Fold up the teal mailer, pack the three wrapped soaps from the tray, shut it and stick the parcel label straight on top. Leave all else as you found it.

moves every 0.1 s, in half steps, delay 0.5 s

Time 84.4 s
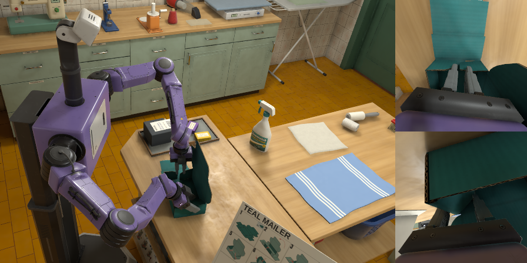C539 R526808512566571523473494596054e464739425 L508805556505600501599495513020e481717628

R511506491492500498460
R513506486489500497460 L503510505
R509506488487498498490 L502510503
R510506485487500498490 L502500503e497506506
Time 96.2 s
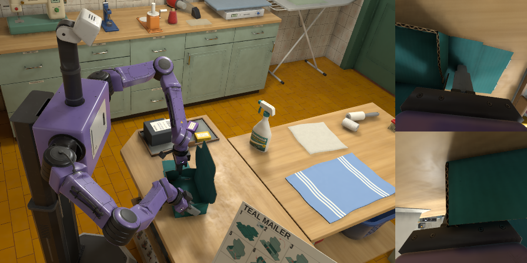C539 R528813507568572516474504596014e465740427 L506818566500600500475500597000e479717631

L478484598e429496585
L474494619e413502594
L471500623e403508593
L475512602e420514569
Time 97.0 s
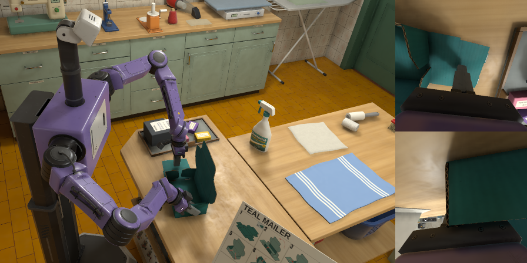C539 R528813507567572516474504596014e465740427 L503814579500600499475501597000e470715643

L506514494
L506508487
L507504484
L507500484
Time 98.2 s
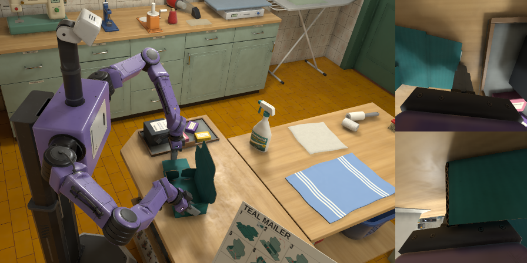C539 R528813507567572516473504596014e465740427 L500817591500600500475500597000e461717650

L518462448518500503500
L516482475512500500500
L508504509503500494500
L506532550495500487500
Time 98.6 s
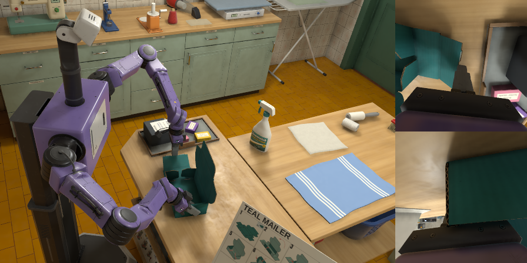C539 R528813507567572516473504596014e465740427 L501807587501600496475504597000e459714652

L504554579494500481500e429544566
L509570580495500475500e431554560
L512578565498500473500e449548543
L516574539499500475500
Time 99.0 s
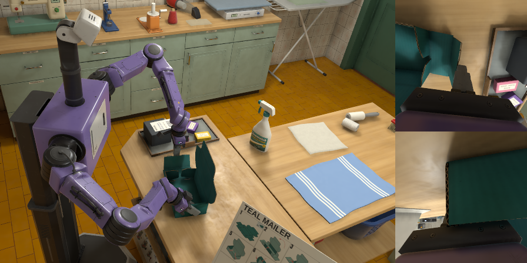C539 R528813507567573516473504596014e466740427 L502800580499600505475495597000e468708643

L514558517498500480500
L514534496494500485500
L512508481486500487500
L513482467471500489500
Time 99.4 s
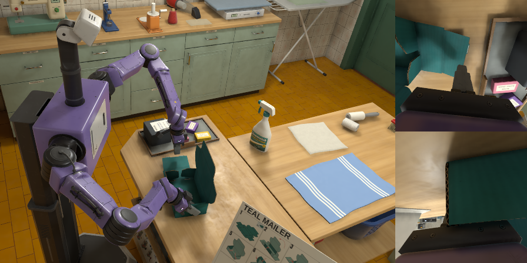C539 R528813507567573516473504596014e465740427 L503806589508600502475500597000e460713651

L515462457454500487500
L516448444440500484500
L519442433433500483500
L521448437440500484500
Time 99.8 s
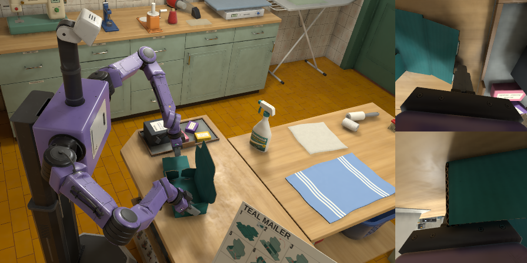C539 R528813507567573516473504596014e466739427 L505816593519598501475504597000e457718653

L519456450450500485500
L514472469466500489500
L511486482
hold
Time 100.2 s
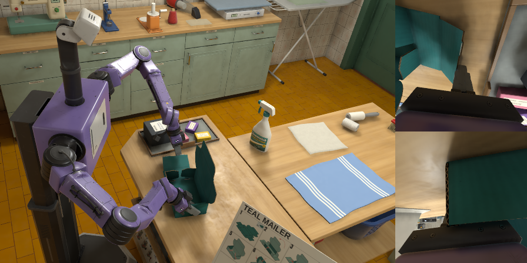C539 R528813507567573516473504596014e465739427 L506812589526595482475524594000e449720658

hold
hold
hold
L506504499497500499540
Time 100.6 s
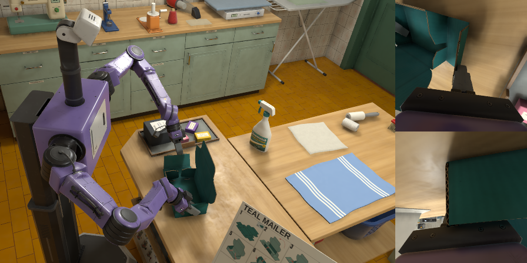C539 R528813507567573516473504596014e466740427 L508804580533584457479551583000e442722661

L506506494493500500540
L508510482482500497540
L512516468471498494527
L515518457469496490500
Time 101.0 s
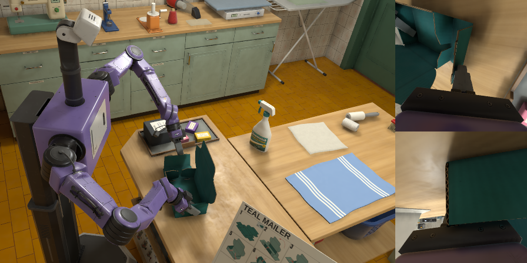C539 R528813507567573516473504596014e466740427 L509803579534582454479555581000e441722661

L517516449473496490500
L516508444486496492500
L516498440494496494500
L516490440503494494500
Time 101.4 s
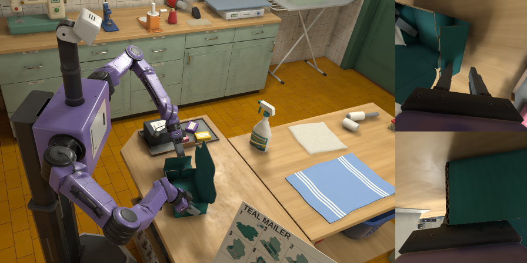C539 R528813507567573516473504596014e466740427 L509804578534580451480557579039e441722661

L514482441512490493500
L516480444520488491500
L518480448525484488500
L520488454534484487500
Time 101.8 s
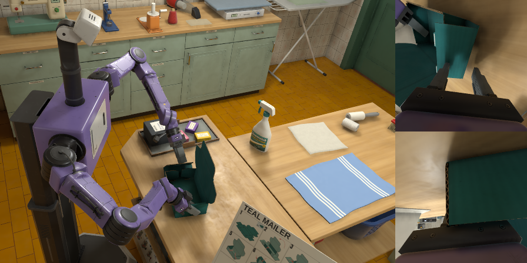C539 R528813508567573516473504596014e465739427 L511806571539570441482569570053e445723659

L519494461542482485500
L518504471552482482500
L515510482560482480500
L513518490563482478500
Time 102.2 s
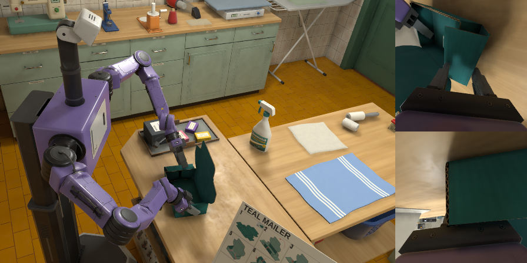C539 R528813508567573516473504596014e466739427 L512804562544571445481567572054e451726656

L513522495568484477500e589530394
L512530500566488478500e576536392
L510534506563492482500
L506532510554496490500
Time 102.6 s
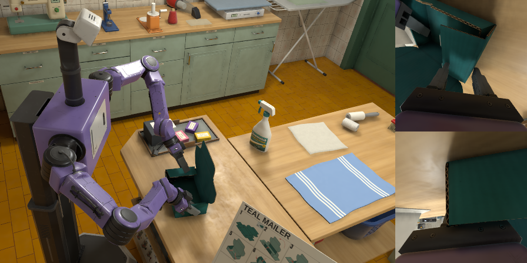C539 R528813508567573516473504596014e466740427 L515802555554577465479552583054e463728649

L503528512542498497500
L502520511527498498500
L502512508514500501500
hold
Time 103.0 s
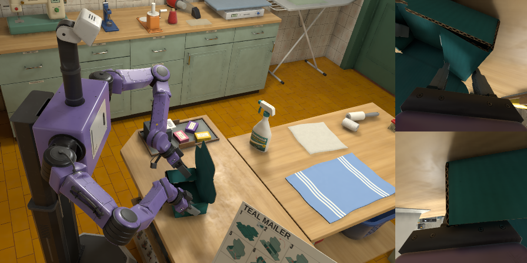C539 R528813508567573516473504596014e466740427 L516805554565576496476525594054e476732634

hold
hold
L503504505504500502460
L503506510506500503460
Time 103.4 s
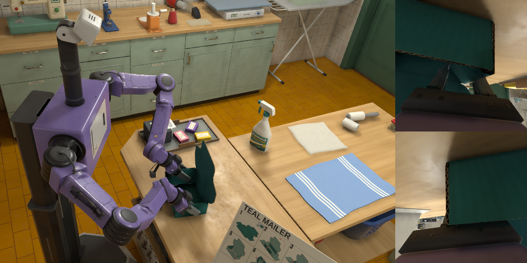C539 R528813508567573516473504596014e466740427 L516809555569571516475503597054e482735623

L504506514509500504461
L505506504511500503500
L504508507
L504508507506498503500
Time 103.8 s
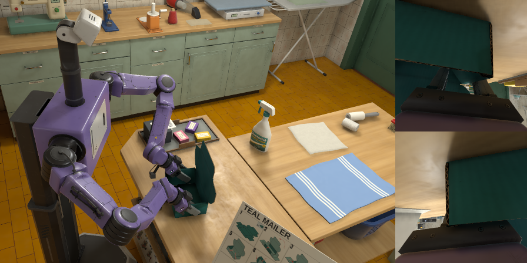C539 R528814508567573516473504596014e466740427 L516809555569571517475501597054e483736622

L505508509498498501500
L503508510494498501500
L503508510491498501500
L503508510490498499500
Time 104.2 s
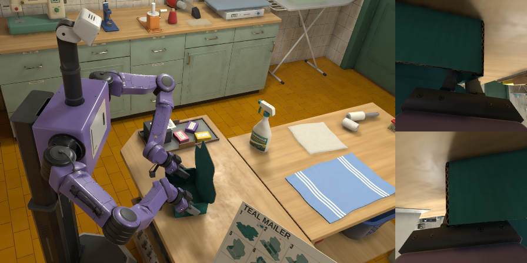C539 R528814508567573516473504596014e466740427 L516809557568571519475498597023e482735623

L503508510490498499500
L503508510490498499500
L503508510494498501500
L504508507497498502500
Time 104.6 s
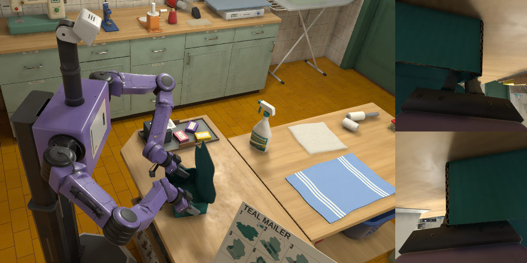C539 R528814508567573516473504596014e466740427 L516809557569570517476500597021e482735624

L504508507501498502500
L504508507504498502500
L504508507509498504500
L505508504515500505500
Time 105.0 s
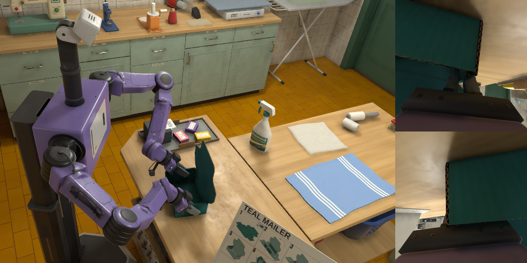C539 R528814508567573516473504596014e466740427 L516809558571570512476507597015e480734627

L505510504519500505500
L505510504520500507500e511508475
L505510504517498506500
L506510506513498506500
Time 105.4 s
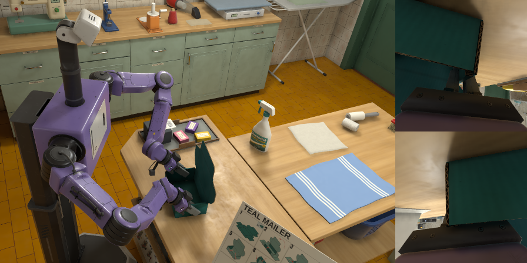C539 R528814508567573516473504596014e466740427 L516809558570570512475509597015e480734628

L506510506510498506500
hold
hold
hold
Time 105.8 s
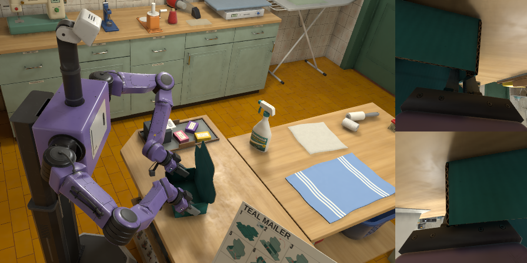C539 R528814508567573516473504596014e466740427 L516809558569570516476502597015e481734625

L506510506502496503500
L504510507499496503500
L504510507494496501500
L504510507488498500500
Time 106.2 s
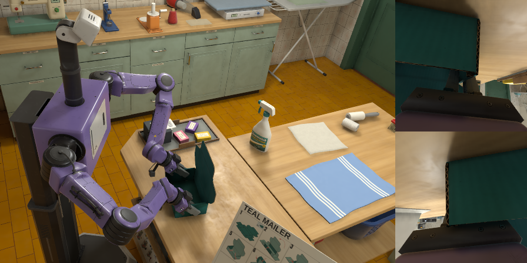C539 R528814508567573516473504596014e466740427 L516809558569570518476498597015e482735624

L504510507486498499500
L506510506486498499500
L506510506488500500500
hold
L506510506499500503500
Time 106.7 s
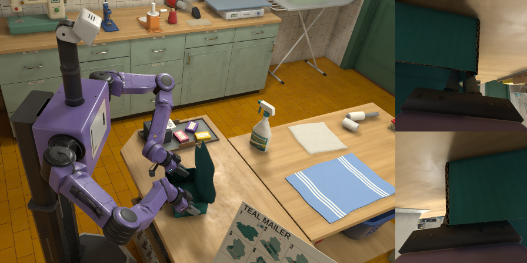C539 R528814508567573516473504596014e466740427 L516809558569570518476499597014e481735625

L506510506506500503500
L505510504512500505500
L505510504515500505500
L506510503515500505500
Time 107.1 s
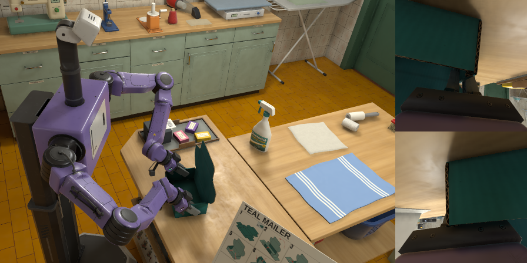C539 R528814508567573516473504596014e466740427 L515809558570570514475505597013e480735627

L506510503512500505500
hold
hold
hold
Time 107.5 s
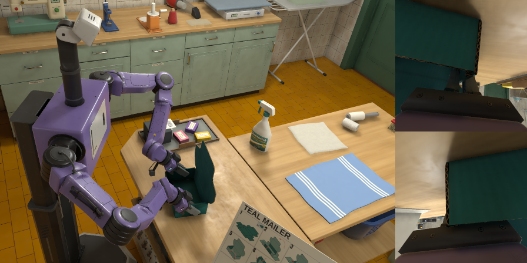C539 R528814508567573516473504596014e466740427 L515809559569570515475504597013e481735626

hold
L506512503504500502506
L506518503
L506522503
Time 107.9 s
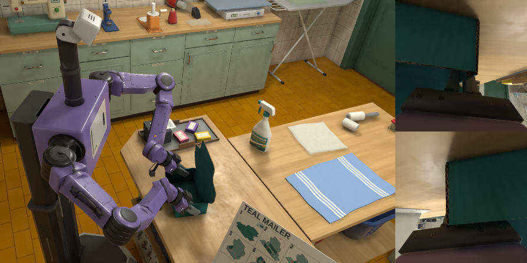C539 R528814508567573516473504596014e466740427 L515809559568571519475498597013e482735624

L506526503
L506528503501498502506
L505526501501500502506
L505522501
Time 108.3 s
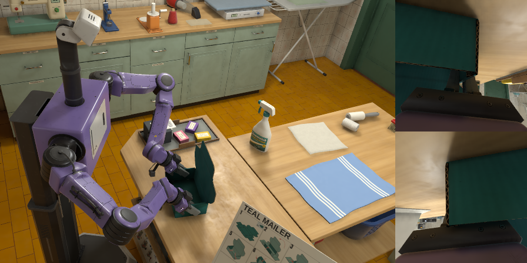C539 R528814508567573516473504596014e466740427 L515809559568570520475497597014e482734624

L505520501
L505522501
L504524500
L504524500
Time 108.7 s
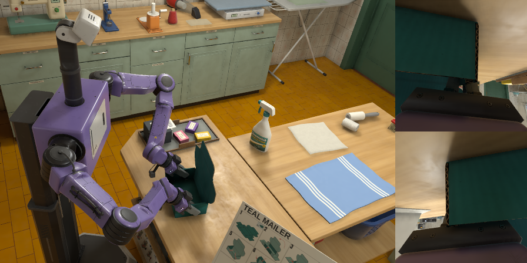C539 R528814508567573516473504596014e466740427 L515811559568571520475496597014e482735623

L504524500
L505526501
L505526501
hold
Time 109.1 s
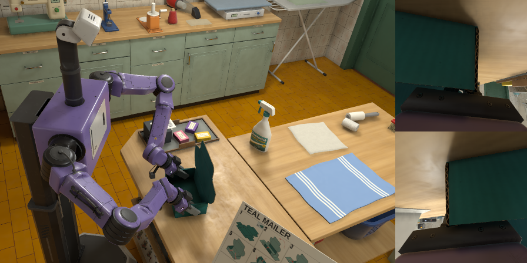C539 R528814508567573516473504596015e466740427 L516812559568570520475497597015e482736623

hold
hold
R504518502500500493532 L506520503504500495532
R504516502 L508518502
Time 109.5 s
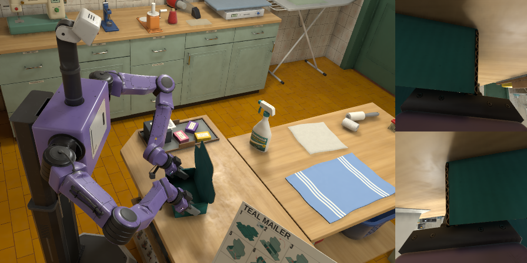C539 R528814508567573516473504596014e466739427 L515813559567572520475497597015e482736623

R504512502500502493500 L508512502
R505506501 L509506504505498493500
R506498503502504492500 L509496504504498491500
R505484504503504494500 L511484503
R505462504503504498500 L507460500498500497500
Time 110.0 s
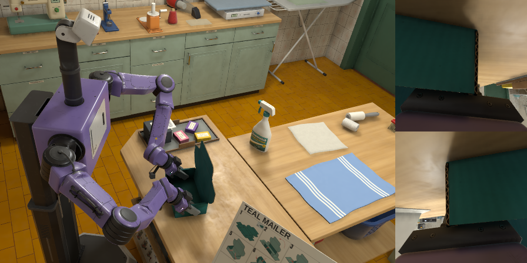C539 R528814508567573516473504596025e466740427 L515814559566572519475497597022e482736623

R502438503504502507500 L504438500493500504500
R496414500498502524500 L495414499490500522500e486450540
R484402493492498539500 L488406503488502539500
R478402478484482548500e501412486 L484414525492516551500
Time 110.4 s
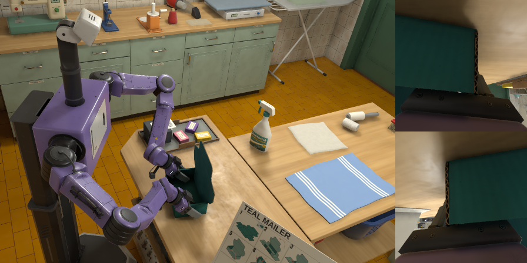C539 R528813508568572516473504596046e466740427 L515813559566572520475496597046e482736623

R472408459482462549500e481418467 L487430558499534554500e432448599
R467422434480436541500e454438444 L492458602506558550500e396466624
R463434411482416533500e433458428 L494482635511578542500e364492633
R458440395485402527500e422476425 L497496659514590536500e394502596
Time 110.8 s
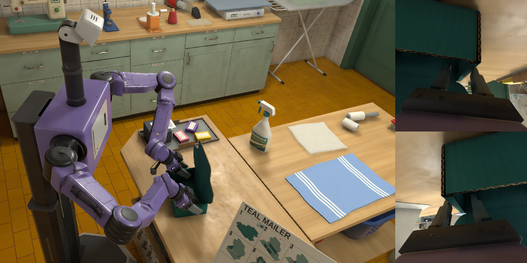C539 R529806508566574516475502597046e466735426 L516806559565574518475498597046e482731626

R458444386486394524500e423486434 L503504669516596532500e352500599
R457446382488392523500 L521506668517594529500e381500571
R457450382487392521500 L540508666514594529500e417504543
R462454393489402520500 L560508661516590528500
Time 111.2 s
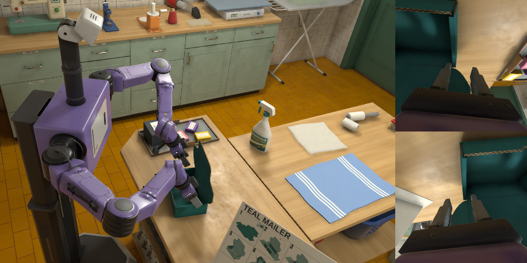C539 R525792503544589516460503592046e464723421 L515794566545589510489494599046e473723639

R468462408491416517500 L575508658516588528500
R478474434494442513500 L583506656516586528500
R487486461496464509500 L583506648515582526500
L571504623513570523500
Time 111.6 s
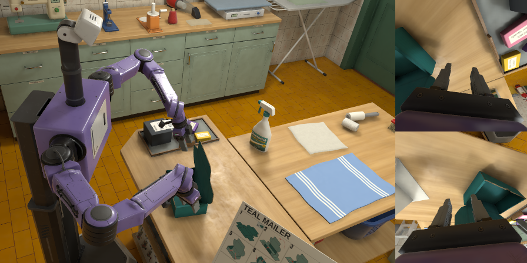C539 R519782486520595525419501559046e452719411 L515794591529596500539489592046e451722657

R499498494 L553504596510554517500
L531502558508534509500
R499500498500500500500 L515500530505518504500
hold
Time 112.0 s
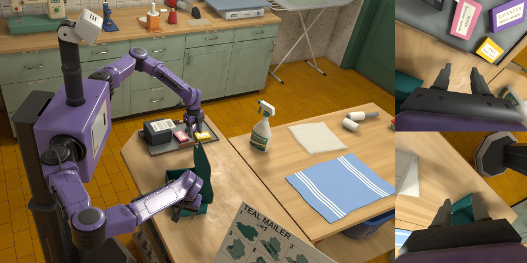C539 R513776471499597524401495516046e447718407 L525795615513599498577491563046e448722658

L501500502
hold
R500500500
hold
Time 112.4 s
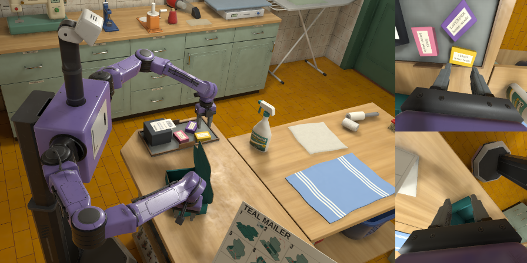C539 R513775469495597523401493508046e447717407 L535795632502600500594498534046e455721654

hold
R497498499
R495498499
R495498499
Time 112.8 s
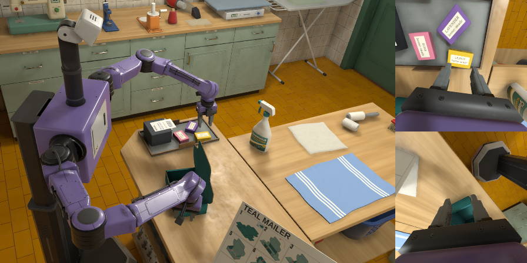C539 R513775469495597523401493509046e447717407 L536795634502600501595498531046e456721654

R495498499
hold
hold
hold
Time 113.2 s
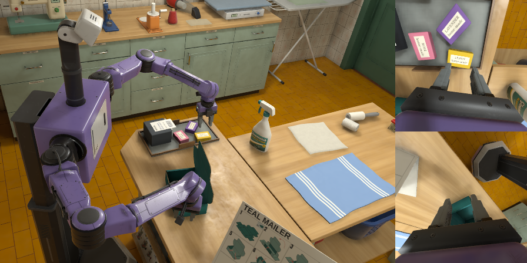C539 R512775469495597523401493509046e447717407 L536795634502600501595498531046e456721654

L500516500500500500540
L498534501498500501540e502518496
L496560500498498501532
L496578500498498501500
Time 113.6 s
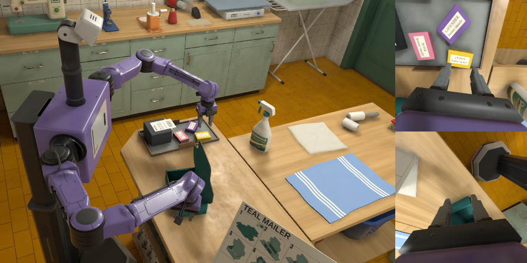C539 R512775468495597523401493509046e446717407 L536795634502600501595498531046e456721654

L496582500498498501500
L496576500
L498558501
L498542501500500500500
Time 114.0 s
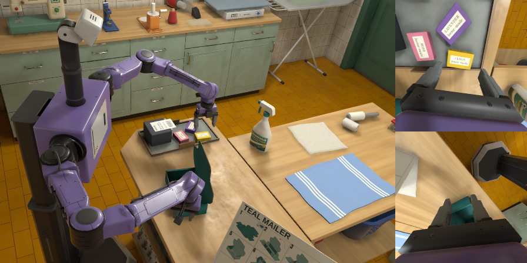C539 R512775468495597523401493509046e446717407 L536798634501600501595498531092e456722654

L500524500
hold
L500504500
hold
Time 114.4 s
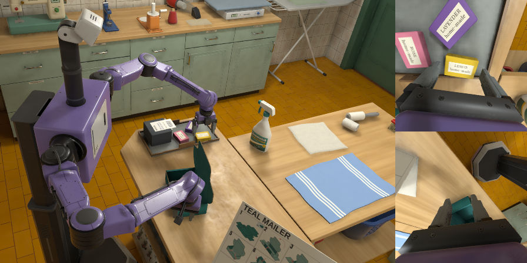C539 R512775468495597523401493509046e446717407 L535810634500600500595500532092e458726652

hold
hold
hold
hold
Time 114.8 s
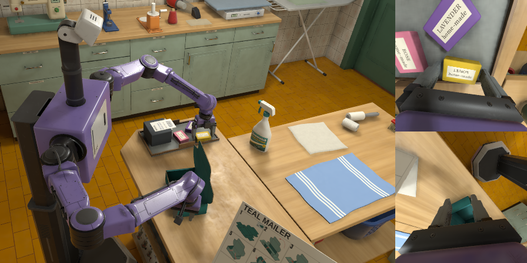C539 R512775468495597523401493509046e446717407 L535814634500600500595500532092e459727651

hold
L499498498
hold
hold
hold
L500500500500500500480
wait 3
L500500500500500500493
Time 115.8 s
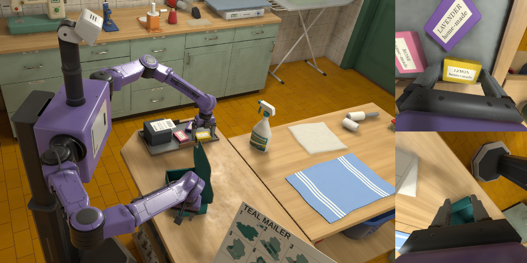C539 R512775468495597523401493509046e446717407 L535814634500600500595500532092e459727652

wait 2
L500498500
L500494500
L500482500
L499464498
L493442488
L482428473
L462432441500502500500
L440446408e467486519
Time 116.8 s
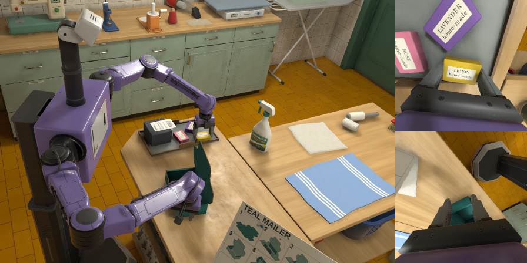C539 R512775468495597523401493509046e446717407 L535814634500600500595500532077e459727652

L420464377499504503500e474494515
L409474361499506503504
L405480354
L403484351499506503500
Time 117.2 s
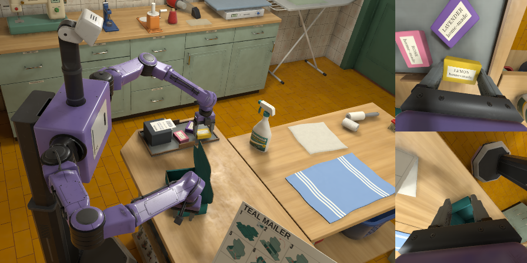C539 R512775468495597523401493509046e446717407 L534807632501600500595499532077e457725653

L402484349
L403484348498504501500e538494478
L418486346498504501500e559494462
L439488346498504501500e578496443
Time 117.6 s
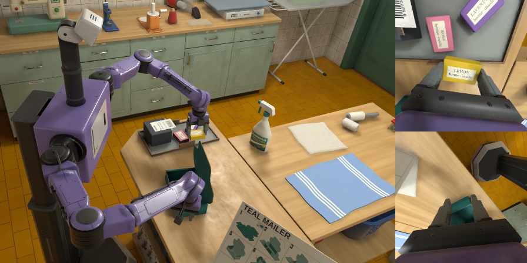C539 R512775468495597523401493509046e446717407 L524800617501600500595499530077e453723656

L476492341e603498415
L508496337e615496390
L532498331498502501500e615498371
L546498328e607502358
